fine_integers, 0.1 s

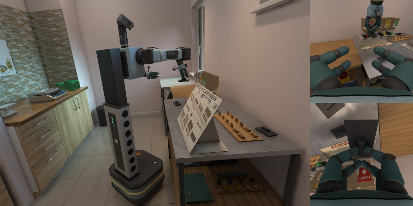R 550 -229 229, 14 -28 -95, 90 43 1, 8, tips 19 -11 130, 19 13 130, -19 5 127, -19 -5 128. L 490 63 248, 42 -90 -14, -91 -42 0, 48, tips 19 32 115, 19 -32 115, -19 -32 115, -19 32 115. Base. Camera -777 -1083 494, 68 67 -30, 68 -73 -9
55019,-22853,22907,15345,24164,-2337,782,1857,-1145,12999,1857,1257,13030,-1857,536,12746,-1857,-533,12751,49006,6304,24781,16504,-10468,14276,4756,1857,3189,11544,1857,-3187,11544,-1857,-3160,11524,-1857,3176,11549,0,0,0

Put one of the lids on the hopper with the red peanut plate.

56149,-24079,29850,14019,24906,-2257,0,1857,302,12361,1857,-1232,11732,-1857,-1059,11846,-1857,1064,11850,49016,6327,24743,16531,-10478,14269,4735,1857,3254,11601,1857,-3198,11493,-1857,-3197,11528,-1857,3202,11507,-3,-5,-1
